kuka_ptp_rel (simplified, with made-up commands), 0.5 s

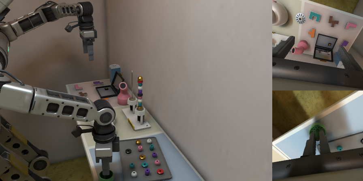R joints -30 101 7 90 -80 67 -160, 363 -528 855, 0 0 -100, 31 95 0, 11. L joints 109 19 -90 86 -73 97 -112, 447 41 1059, 0 0 -100, 0 100 0, 110. Torso joints 379. Camera 214 -1159 1438, 33 84 -43, 93 -37 0

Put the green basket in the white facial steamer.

R: PTP_REL {A1 14.16, A2 -0.61, A3 -1.77, A4 17.25, A5 -3.71, A6 9.63, A7 11.09}
R: GRIP(8.0)
